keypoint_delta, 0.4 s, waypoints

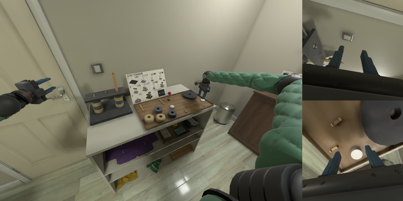R 500 531 850, -1 100 0, -12 0 99, 62. L -569 245 520, 6 0 100, 0 -100 0, 44. Base. Head -22 34. Camera 1466, 0 57 82, 100 0 0

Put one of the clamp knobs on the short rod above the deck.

R533498510498501502504499503 L500500500499500500499500500 B500500500 E501500
